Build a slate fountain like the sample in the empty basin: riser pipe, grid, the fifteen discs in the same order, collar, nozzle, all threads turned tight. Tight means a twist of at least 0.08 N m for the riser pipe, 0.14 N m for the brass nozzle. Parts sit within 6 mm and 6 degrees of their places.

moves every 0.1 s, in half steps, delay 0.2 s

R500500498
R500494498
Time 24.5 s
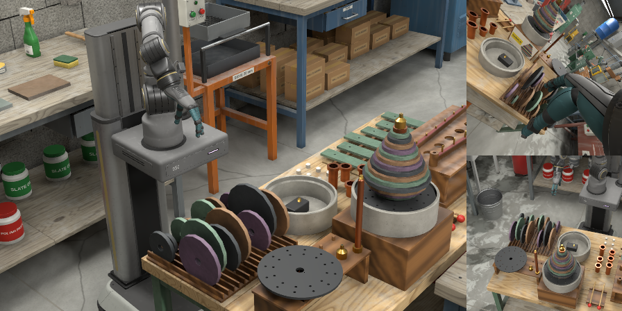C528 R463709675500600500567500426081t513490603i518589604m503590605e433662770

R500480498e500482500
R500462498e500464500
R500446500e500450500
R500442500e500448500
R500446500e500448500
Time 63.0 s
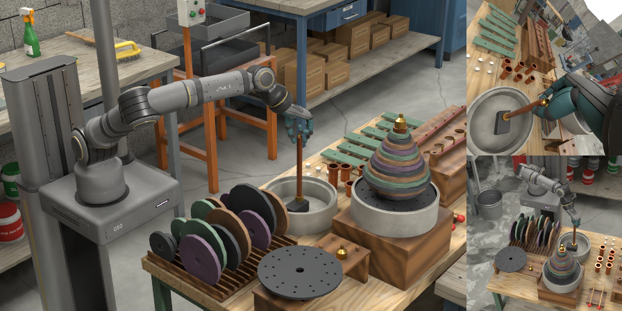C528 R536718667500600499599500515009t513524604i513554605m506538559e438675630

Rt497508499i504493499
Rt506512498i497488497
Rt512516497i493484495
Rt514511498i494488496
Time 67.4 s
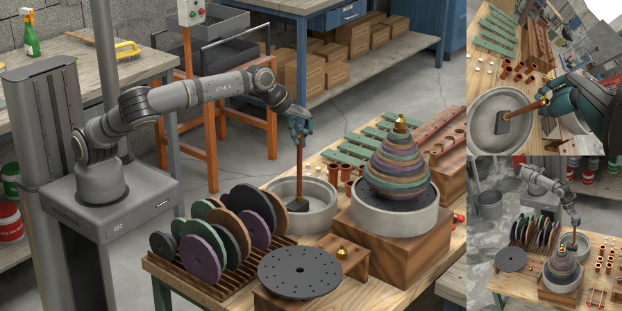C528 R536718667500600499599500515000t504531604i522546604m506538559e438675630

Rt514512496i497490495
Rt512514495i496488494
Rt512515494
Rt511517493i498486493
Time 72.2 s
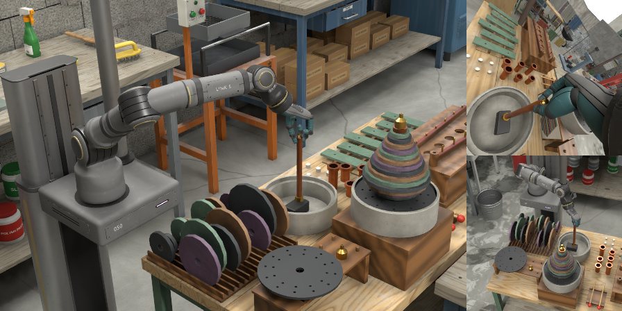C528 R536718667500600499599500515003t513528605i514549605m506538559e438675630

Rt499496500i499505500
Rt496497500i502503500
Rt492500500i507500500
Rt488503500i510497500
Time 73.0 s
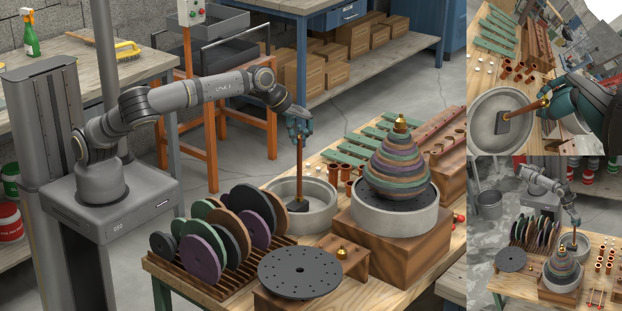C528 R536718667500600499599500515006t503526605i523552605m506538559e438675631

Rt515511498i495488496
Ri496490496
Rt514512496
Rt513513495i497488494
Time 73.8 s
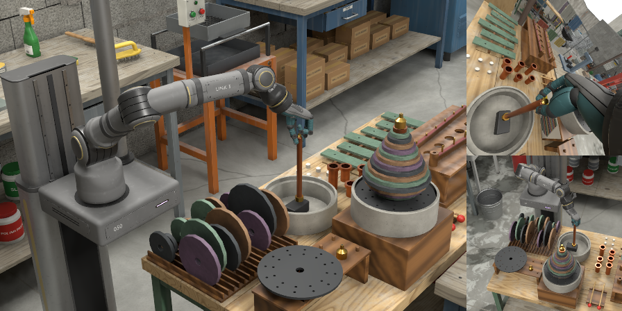C528 R536717667500600499599500515000t508529605i520547605m506538559e438675630

Rt510519493
Rt504500500i499501500
Rt502498499i500504500
Rt502496499i500505500
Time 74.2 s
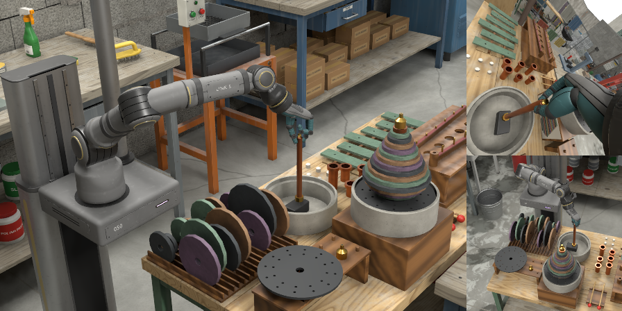C528 R537718667500600499599500515003t512528605i513549605m506538559e438675630

Rt500497500
Rt494499500i505501500
Rt489502500i509498500
Rt488505500i510495500
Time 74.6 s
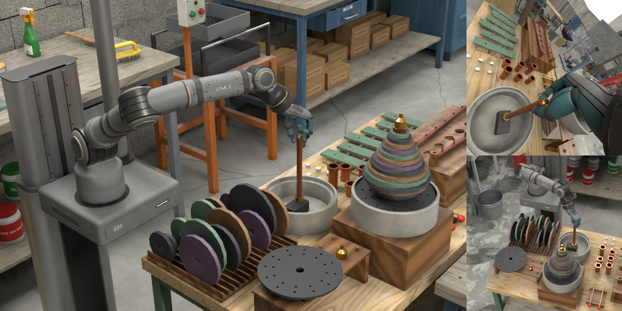C528 R536718667500600499599500515009t514524604i513554605m506538559e438675630

Rt494507500i506494500
Rt502510499i499491498
Rt510515497i494486495
Rt513516496i494484493
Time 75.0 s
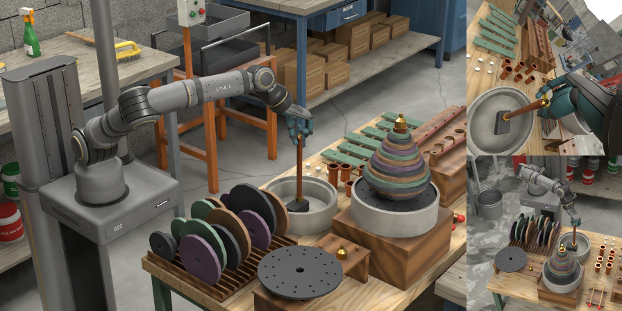C528 R536718667500600499599500515004t502528605i523550605m506538559e438675631

Rt514511498i496489496
Rt514511497
Rt513512496i494489494
Rt512514495
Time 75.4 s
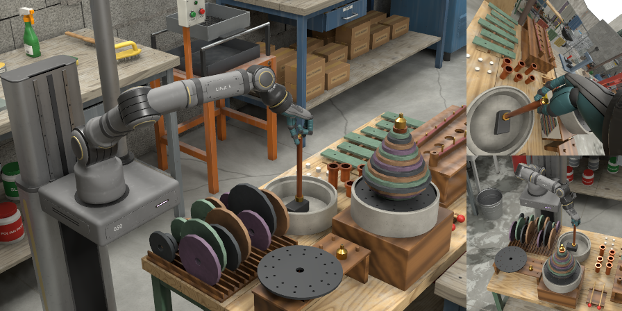C528 R536718667500600499599500515000t506531605i523544604m506538559e438675630

Rt512515494
Rt511516493i495487493
Rt511517493
hold
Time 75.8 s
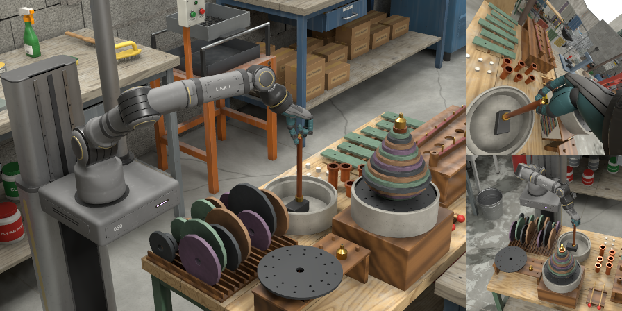C528 R536718667500600499599500515000t507530605i522545604m506538559e438675630

Ri500485494
Rt503499499i498503500
Rt502496499i498506500
hold
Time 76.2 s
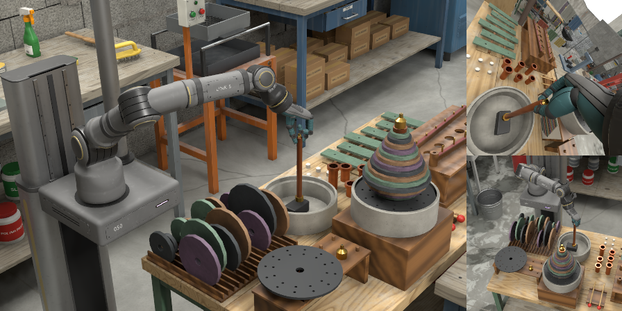C528 R536718667500600499599500515003t512528605i514549605m506538559e438675631

Rt497498500i503503500
Rt492501500i508499500
Rt488504500i510496500
Rt491506500i508494500
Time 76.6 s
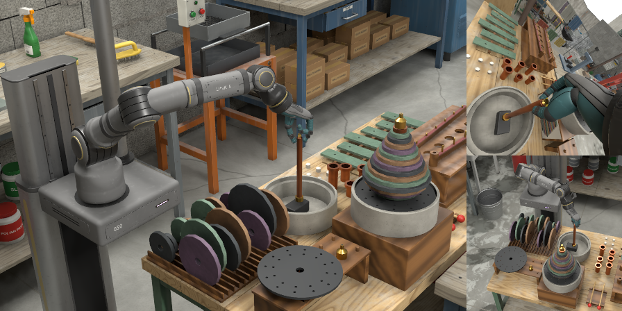C528 R536718667500600499599500515009t513524604i513554605m506538559e438675630

Rt498508500i502492499
Rt507513499i496488497
Rt512516497i493484494
Rt514511498i495489496
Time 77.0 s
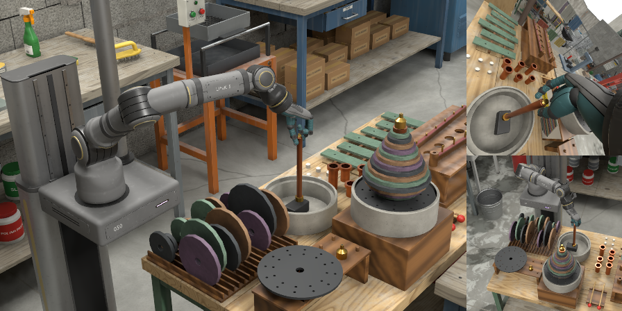C528 R536718667500600499599500515001t502529604i524549605m506538559e438675630

Rt514511497
Rt514512496i498489495
Rt513514495i497488494
Rt512515494i497487493
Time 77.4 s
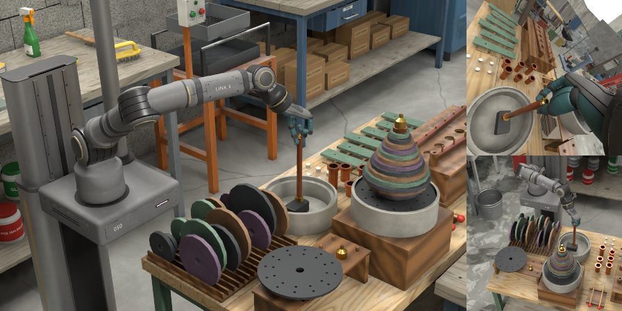C528 R536717667500600499599500515000t506530605i520547605m506538559e438674630

Rt510517493i497485493
hold
Rt508519492
hold
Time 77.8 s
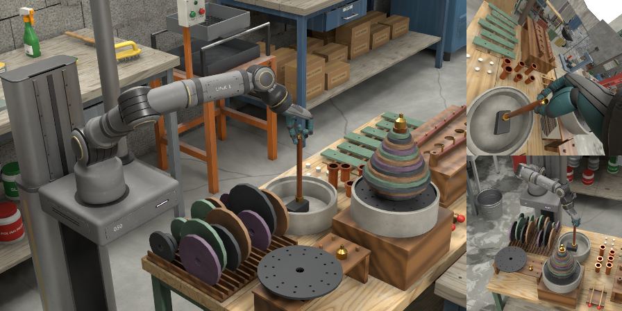C528 R536717667500600499599500515002t511528605i516549605m506538559e438675630

Rt501500499i500501500
Rt500497499i500504500
Rt500496500i500505500
Rt497497500i501503500
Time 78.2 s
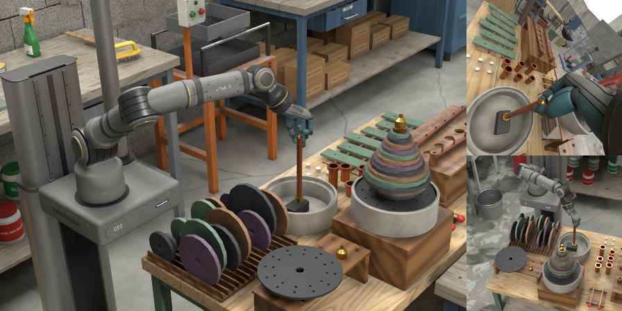C528 R536718667500600499599500515004t514527605i513550605m506538559e438675630

Rt493499500i506501500
Rt489503500i510498500
Rt489505500i510495500
Rt495507499i505494499
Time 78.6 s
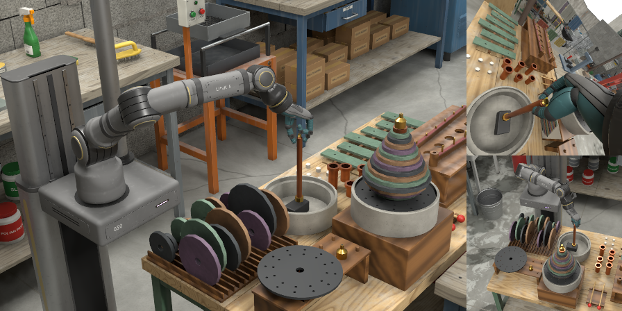C528 R536718667500600499599500515009t512524604i515554605m506538559e438675630

Rt504511499i498489498
Rt511515497i493485495
Rt512516496i493484494
Rt514511498i496489496
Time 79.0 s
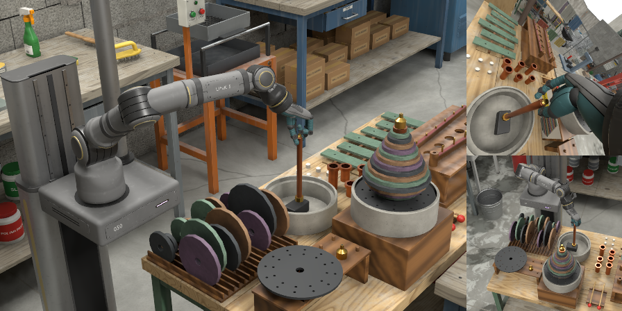C528 R536718667500600499599500515000t503530604i523547605m506538559e438675631

Rt514512497i498490496
Rt513514495i500490495
Rt512515494i498487493
Rt510516493
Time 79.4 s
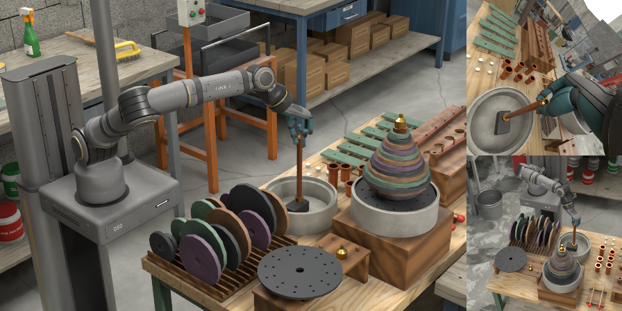C528 R536717667500600499599500515001t507529605i519547606m506538559e438674631

Rt509517493i498485493
Rt509518493i498484493
hold
hold
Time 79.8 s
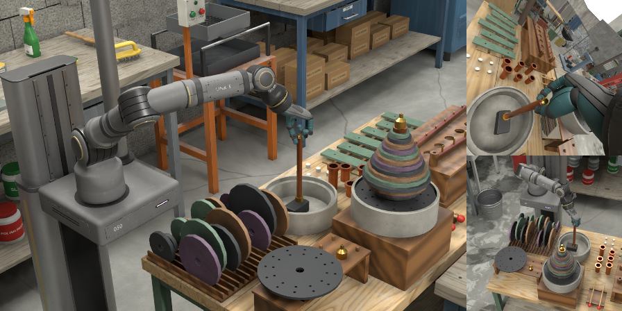C528 R536718667500600499599500515002t510528604i517548605m506538559e438675630

Rt501498499i498503500
Rt501496500i498505500
Rt500496500
Rt496498500i504503500
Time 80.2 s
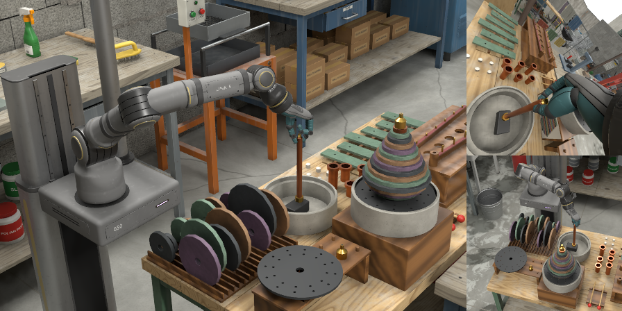C528 R536718667500600499599500515004t513527605i515550605m506538559e438675630

Rt490501500i508499500
Rt488504500i510496500
Rt492506500i507494500
Rt501509499i501491498
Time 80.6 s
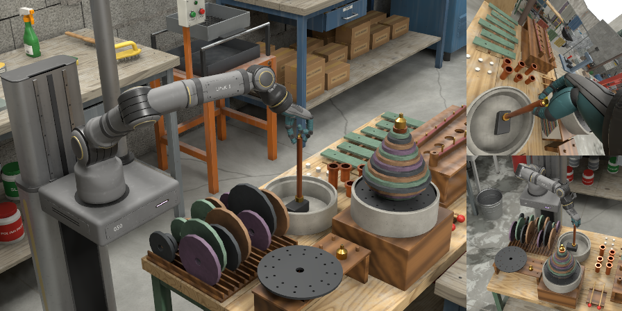C528 R536718667500600499599500515009t510524605i517554605m506538559e438675630

Rt509514498i495486496
Rt512516496i493484494
Rt514511498i495489496
Rt514511497i497490496
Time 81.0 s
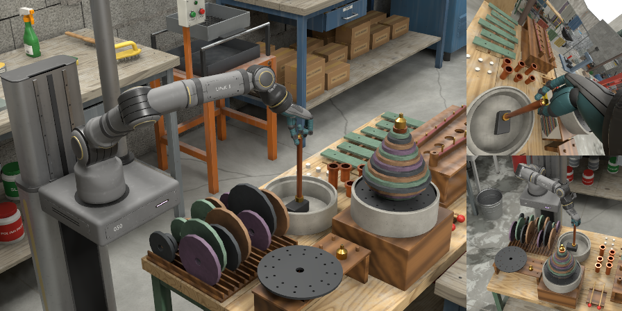C528 R536718667500600499599500515000t504531604i522545604m506538559e438675630

Rt514513496i498490495
Rt512514495i497488494
Rt512516494i497487493
Rt510517493i498485493
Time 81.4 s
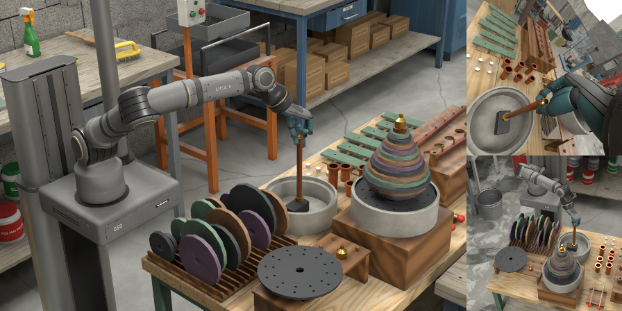C528 R536717667500600499599500515000t507529605i519547605m506538559e438674630

Rt509518492
Rt507519492
hold
Rt500500499i500502500
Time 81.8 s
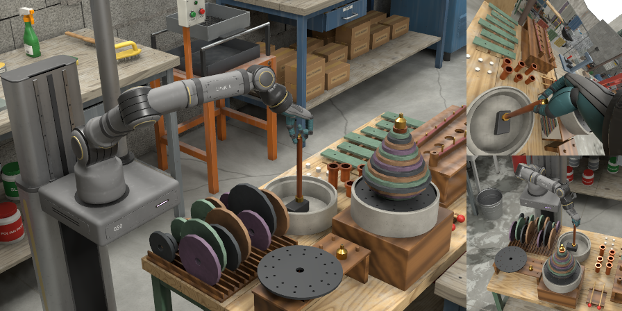C528 R536718667500600499599500515003t513528605i513549605m506538559e438675630

Rt499496499i499505500
hold
Rt496497500i502503500
Rt492500500i507500500
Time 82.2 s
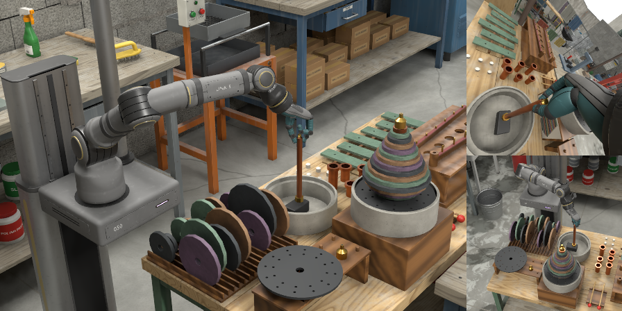C528 R536718667500600499599500515006t515526604i513552605m506538559e438675630

Rt489503500i511497500
Rt490505500i510495500
Rt497508500i504493499
Rt505512499i496488497
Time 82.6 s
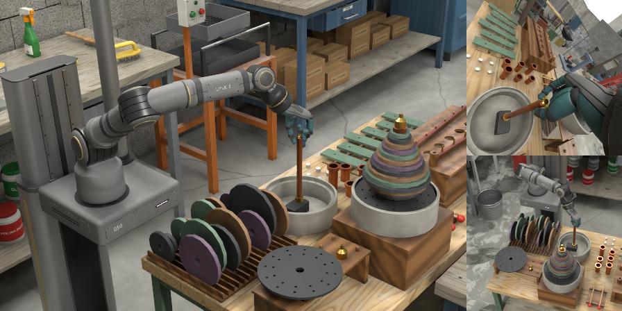C528 R536718667500600499599500515008t507525604i519553605m506538559e438675630

Rt512516497i493484494
Rt514511498i494488496
hold
Rt513512496i496489495
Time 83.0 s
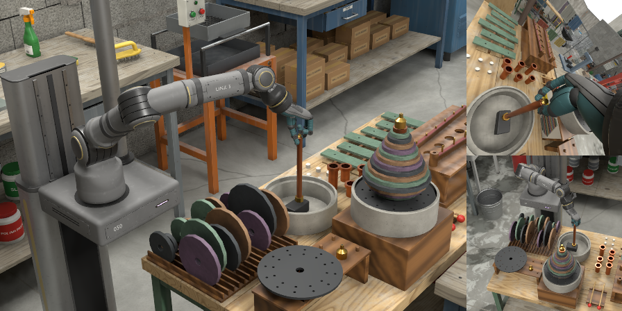C528 R536718667500600499599500515000t504531604i522545604m506538559e438675630

Rt512514495i497488494
Rt512515494
Rt511517493i497486493
hold
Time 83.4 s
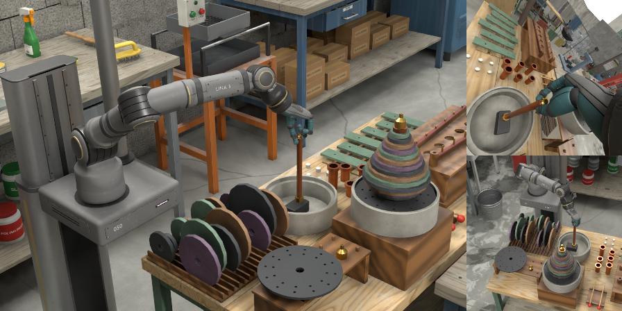C528 R536717667500600499599500515001t507529605i519547605m506538559e438674631

Rt509519493
hold
Rt501518493
Rt500511496i502491497
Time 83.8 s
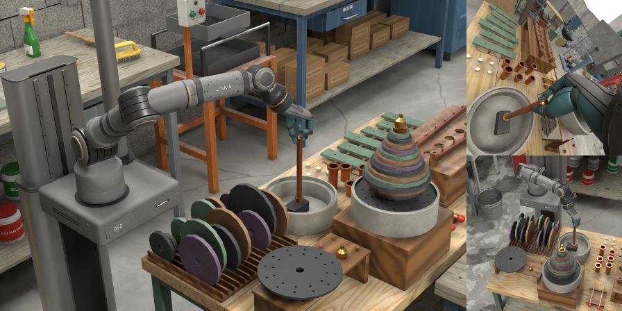C528 R536718667500600499599500515003t513528605i513549605m506538559e438675630

Rt500500498i500501499
Rt500496499i499505500
hold
hold
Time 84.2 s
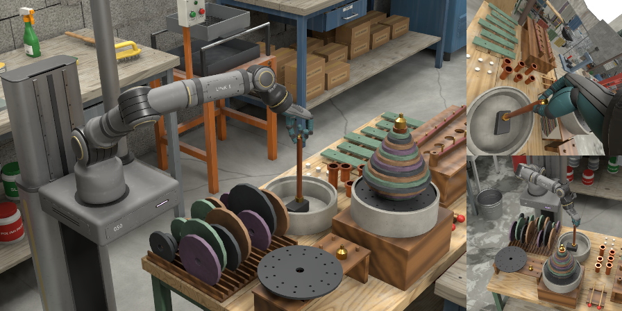C528 R536718667500600499599500515004t514527605i513550605m506538559e438675630

Ri500502500
Rt499499500
Rt499500500i500499500
Ri500500501m500499502
Rt500500501m499499503
Rt500499501i500499500
Rt500504501i501493500
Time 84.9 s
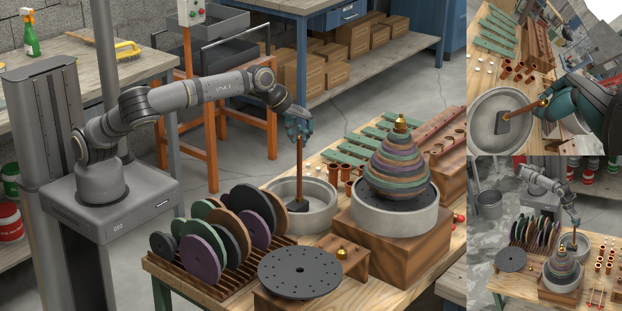C528 R536718667500600499599500515009t513524604i513554605m506537560e438675631

Rt500505500
Rt500506500i501493500
Rt500503499i500496499
Rt500508498i501490497m500500499
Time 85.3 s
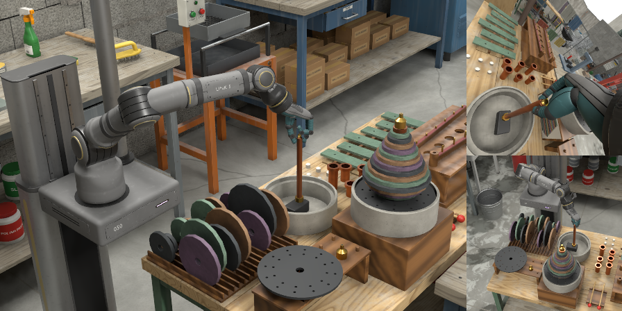C528 R536718667500600499599500515005t513526605i513551606m505536562e438675630

Rt501514495i502485494m500500497
Rt501517494i503481492
Rm500500497
Rm500500497
Ri503483493
Rm500500497
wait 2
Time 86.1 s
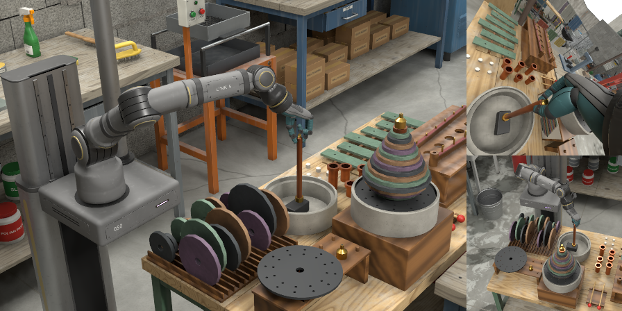C528 R537718667500600499599500515003t513527605i513549606m505537556e438675631

Rm500500498
hold
hold
Rm500501498
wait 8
R496498496
hold
hold
Rt502518494
Rt501506498i501494498m500500501
R498498498t500495500i500505500m500500502
Rt498495500i502504500m500500503
Rt494497500i506502500
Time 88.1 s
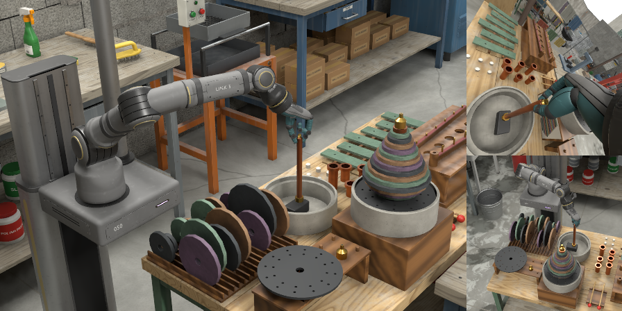C528 R536718667500600499599500515004t513528604i513550606m505538553e438674630

Rt490501500i508498500m500500502
Rt490505500i509495500
Rt494506500i505494500m500500501
Rt503510499i499491498m500500501
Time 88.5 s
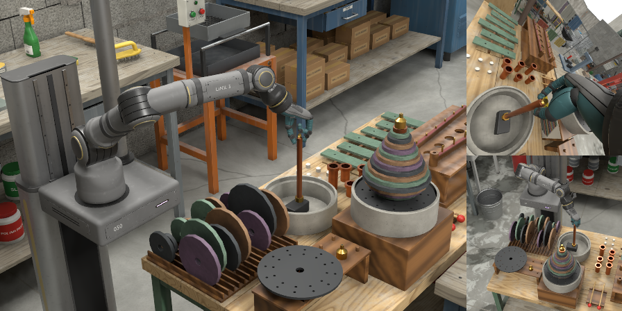C528 R536717667500600499599500515009t508524605i519553606m505538556e438674630

Rt510514497i494485495
Rt513516496i493483493m500500501
Rt514510498i495488496
Ri495488495
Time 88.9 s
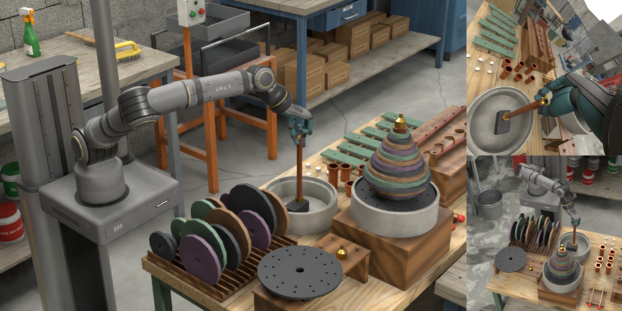C528 R536718667500600499599500515000t504531604i522545605m505538557e438674630

Rt513512496
Rt512514495i496486493
Rm500500501
Rt511517494i497484493
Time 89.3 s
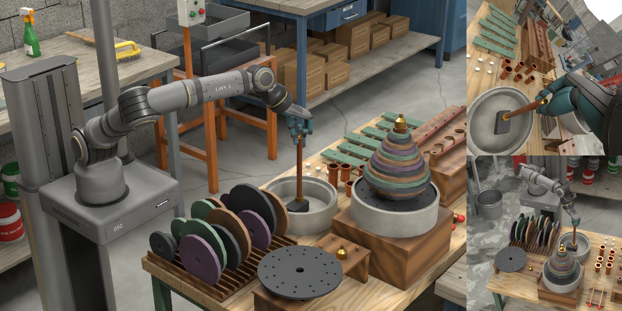C528 R536717667500600499599500515001t507529605i520547606m505538558e438674630

Rt510517493
Rt510518493
hold
Rt505497500i494503500
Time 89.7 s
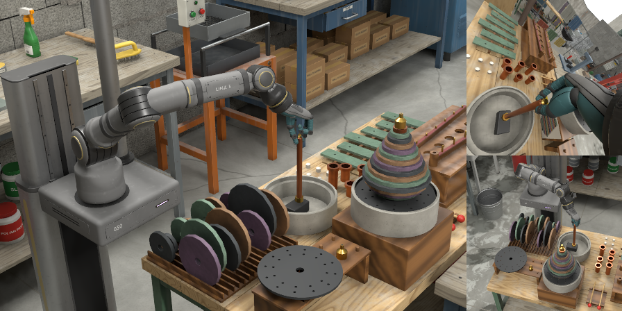C528 R536717667500600499599500515001t509529605i519548606m505538559e438674630

Rt506494500i494506500
Rt504495500
Rt498497500i502503499
Rt492501500i508499500
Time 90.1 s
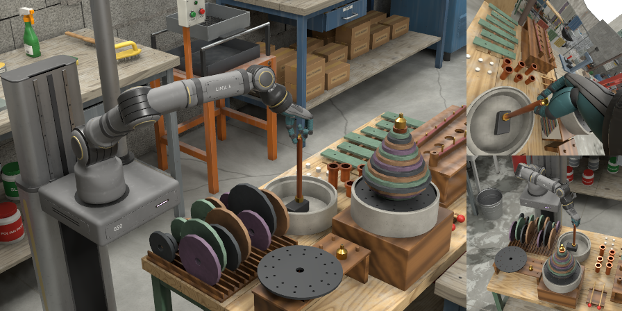C528 R536717667500600499599500515006t512526605i515551607m505538559e438674630

R498498498t489504500i510496500
Rt492506500i508494500
Rt499508500i502492499
Rt507513498i495487496
